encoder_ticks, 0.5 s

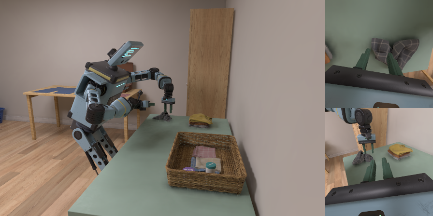R joints 85 64 -77 139 -159 18 40, 428 -73 210, 49 85 -18, 87 -46 20, 18. L joints 127 41 -113 102 96 -73 123, 504 211 85, 0 0 -100, -90 43 0, 45. Torso joints 421. Base. Camera 824 -1709 622, -18 95 -25, 98 19 1
3015,2772,1177,3633,234,2254,2500,18,3491,2514,764,3213,3139,1214,3448,45,421,0,0,2048

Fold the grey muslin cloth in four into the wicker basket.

3012,2772,1177,3633,231,2254,2501,18,3458,2491,737,3209,3105,1262,3530,42,422,0,0,2048
